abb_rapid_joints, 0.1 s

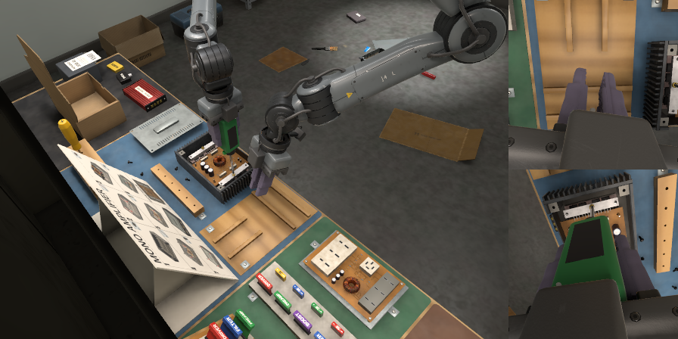R joints -3 2 -51 94 -20 -91 -17, 250 60 187, 0 1 -100, 100 -4 0, 46. L joints -23 36 -33 108 -4 -52 40, 277 209 133, 33 -7 -94, -20 -98 0, 17. Torso joints 767. Base. Camera 645 677 868, -40 -53 -75, -74 66 -7
T_ROB_R: MoveAbsJ [-2.5,2.4,-50.9,94.5,-20.0,-90.6,-16.8], vmax, fine, tool0;
T_ROB_R: g_MoveTo 46.1;
T_ROB_L: MoveAbsJ [-22.6,35.7,-33.0,108.0,-4.0,-52.2,39.7], vmax, fine, tool0;
T_ROB_L: g_MoveTo 16.6;
Set_torso [767.5];
Set_base [0.0,0.0,0.0];

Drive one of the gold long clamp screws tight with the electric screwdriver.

T_ROB_R: MoveAbsJ [-2.4,2.4,-51.0,93.7,-19.9,-90.8,-16.7], vmax, fine, tool0;
T_ROB_R: g_MoveTo 36.7;
T_ROB_L: MoveAbsJ [-22.6,35.7,-33.1,108.0,-3.9,-52.3,39.7], vmax, fine, tool0;
